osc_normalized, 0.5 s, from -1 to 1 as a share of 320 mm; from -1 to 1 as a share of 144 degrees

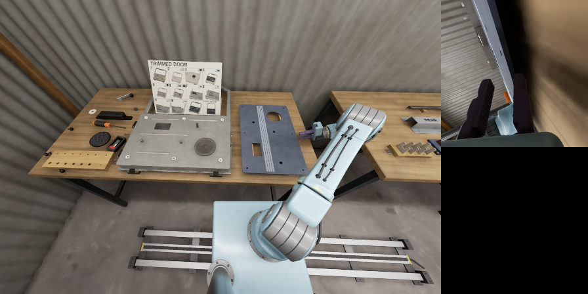R 520 -260 34, 3 93 -36, -1 -36 -93, 26. Base. Head 0 55. Camera 12 185 664, 57 0 -82, 0 -100 0

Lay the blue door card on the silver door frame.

[0.004, 0.089, -0.036, 0.000, 0.000, 0.000, 0.28, 0.000, 0.000, 0.000, 0.000, 0.000]
